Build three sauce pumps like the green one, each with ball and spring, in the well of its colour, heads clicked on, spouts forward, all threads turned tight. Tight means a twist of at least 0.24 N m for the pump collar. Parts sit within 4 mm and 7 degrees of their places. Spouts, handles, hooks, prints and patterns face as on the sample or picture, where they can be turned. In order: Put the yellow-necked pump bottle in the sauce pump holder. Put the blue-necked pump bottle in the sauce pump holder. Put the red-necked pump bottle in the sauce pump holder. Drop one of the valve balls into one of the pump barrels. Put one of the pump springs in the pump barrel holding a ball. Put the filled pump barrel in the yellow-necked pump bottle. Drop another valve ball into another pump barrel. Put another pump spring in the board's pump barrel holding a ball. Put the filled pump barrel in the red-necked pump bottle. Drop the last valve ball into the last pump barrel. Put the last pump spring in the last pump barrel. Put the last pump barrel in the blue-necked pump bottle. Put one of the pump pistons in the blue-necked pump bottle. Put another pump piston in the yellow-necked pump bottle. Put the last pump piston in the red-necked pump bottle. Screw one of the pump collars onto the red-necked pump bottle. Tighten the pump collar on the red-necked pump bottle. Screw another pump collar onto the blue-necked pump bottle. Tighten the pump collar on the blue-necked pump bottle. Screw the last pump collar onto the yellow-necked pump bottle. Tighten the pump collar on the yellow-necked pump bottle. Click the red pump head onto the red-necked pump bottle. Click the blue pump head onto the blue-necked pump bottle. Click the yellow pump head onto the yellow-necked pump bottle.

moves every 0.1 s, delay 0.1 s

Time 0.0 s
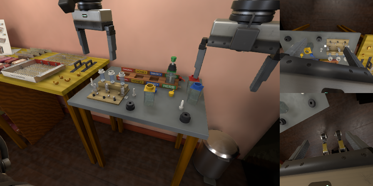C535 R551540317500600500587500450110e586496256 L467536355500600500413500550110e415493306 E530535

hold
B500500502
B500500507
B500500513
B500500520
L499500500 B500500528
R499500500 B500500535
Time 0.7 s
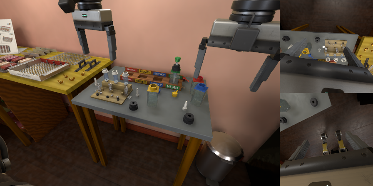C535 R551540317500600500587500450110e586496256 L467536355500600500413500550110e415493306 E530535

B500500540
B500500546
B500500552
L499500500 B500500558
R499500501 B500500562
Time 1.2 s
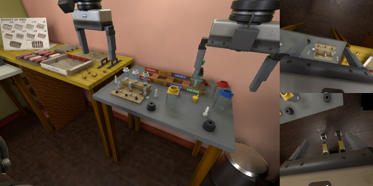C535 R550540317500600500587500450110e586496256 L466536355500600500413500550110e415493306 E530535

B500500567
B500500571
B500500575
B500500578
B500500580
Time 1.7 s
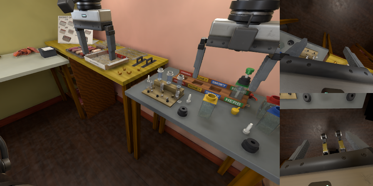C535 R550540318500600500587500450110e586496256 L466536355500600500413500550110e415493306 E530535

L499500499 B500500582
B500500584
B500500586
B500500586
B500500585
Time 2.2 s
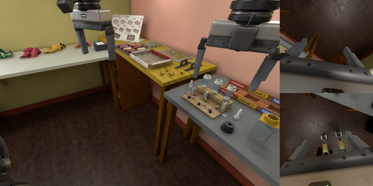C535 R550540318500600500587500450110e586496256 L466536355500600500413500550110e414493306 E530535

B500500584
B500500583
B500500582
B500500580
B500500576
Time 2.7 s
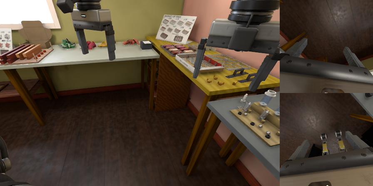C535 R550540318500600500587500450110e586496256 L466536355500600500413500550110e414494306 E530535

B500500572
L501500500 B500500569
B500500565
B500500560
B500500554
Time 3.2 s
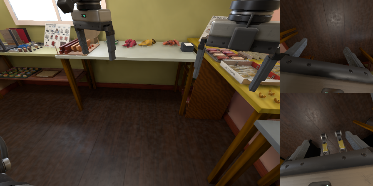C535 R550540318500600500587500450110e586496256 L466536355500600500413500550110e414493306 E530535

B500500548
B500500543
R501500499 L501500500 B500500537
B500500530
B500500523
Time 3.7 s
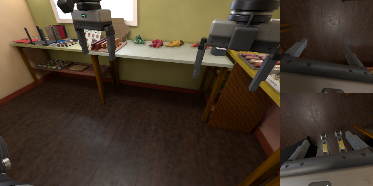C535 R550540317500600500587500450110e586496257 L466536355500600500413500550110e414493305 E530535

B500500517
R501500500 L501500501 B500500510
hold
B503500495
B508500487
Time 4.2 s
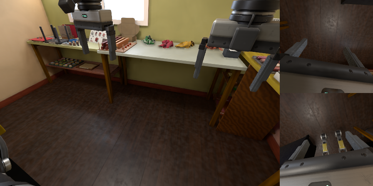C535 R551540317500600500587500450110e587496256 L467536355500600500413500550110e415493307 E530535

B513500479
L502500501 B518500471
R501500500 B523499464
B528499457
B532498450
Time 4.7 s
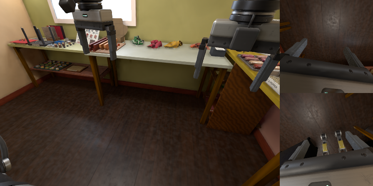C535 R551540317500600500587500450110e587496256 L467536355500600500413500550110e415493306 E530535

B535498443
L501500500 B539498437
B542498432
R501501500 B545497428
L501500500 B547496424
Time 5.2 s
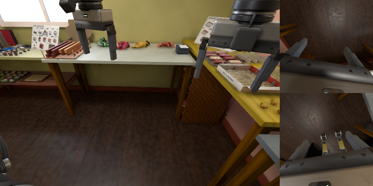C535 R551540317500600500587500450110e589496255 L467536355500600500413500550110e419493311 E530535

B550496421
L501500500 B551496419
B552496417
B552496416
B552496415
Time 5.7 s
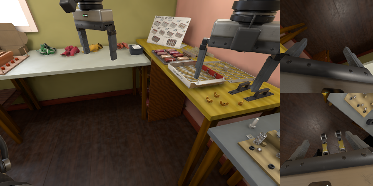C535 R551540317500600500587500450110e589496255 L467536355500600500413500550110e420493311 E530535

B552496416
B552496418
B550496420
B548497423
R500499499 B545497427
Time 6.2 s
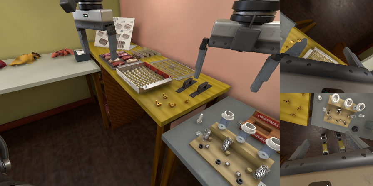C535 R551540317500600500587500450110e587496255 L467536355500600500413500550110e416493306 E530535

B543497431
B540498436
B537498442
B533498448
B528499454
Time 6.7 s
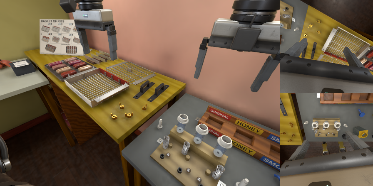C535 R551540317500600500587500450110e587496255 L467536355500600500413500550110e415493306 E530535

L499500499 B524499461
B519500469
R499500500 B514500477
B509500484
R498500500 L498499499 B505500492
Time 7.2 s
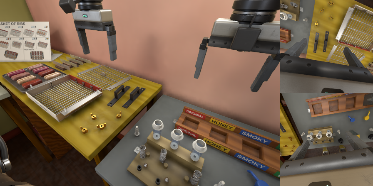C535 R551540317500600500587500450110e587496255 L467537355500600500413500550110e416493307 E530535

hold
hold
hold
hold
hold
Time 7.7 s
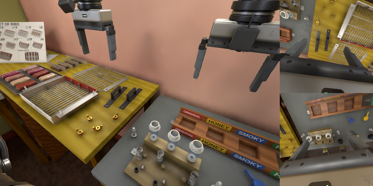C535 R551540317500600500587500450110e586496256 L467536355500600500413500550110e415493306 E530535

E488506
E462519
E427537
E397552
E381560
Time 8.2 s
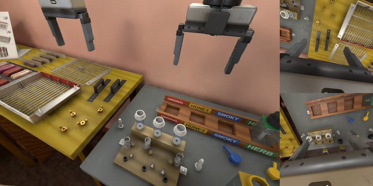C542 R528537328500600500596500473110e577494277 L437534344500600500404500527110e399490284 E516542

E383559
E403549
E438532
hold
hold
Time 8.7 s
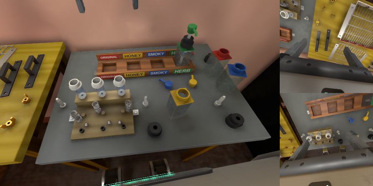C555 R481533332500600500598500518110e548489308 L393529307500600500402500482110e385486236 E490555

hold
hold
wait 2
R508500495500500500460
R517501490500499500460
R529509484500499500466
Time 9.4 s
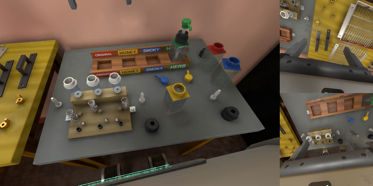C556 R481532331500600500598500520082e551489310 L391529305500600500402500480110e385486234 E489556

R536518480500498500500
R540525478500498500500
R540527477500498500500e544508497
R539529477499498500500e542508494
R538529477
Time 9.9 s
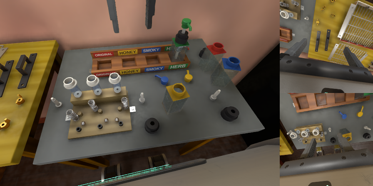C556 R499542321500600501597500523064e570491310 L391529305500600500402500480110e385486234 E489556

R538530478499498499500
R538532479500498499500
R536532479500498500500
R533532480
R527529484500499499500
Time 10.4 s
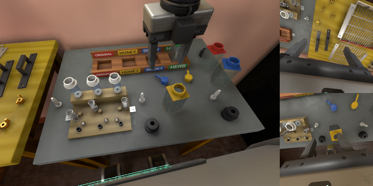C556 R521560308499600501596501527064e594502304 L391529305500600500402500480110e385486234 E489556

R521525488499499499500
R513517493499499500500
R507511496500499500500
R502506499
hold
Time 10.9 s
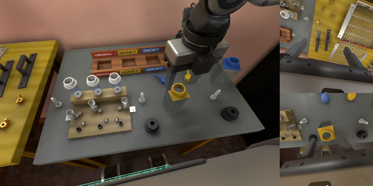C556 R529571304500600500596500528064e600507302 L391529305500600500402500480110e385486234 E489556

hold
hold
R500508501
R500518501e498504503
R500523500
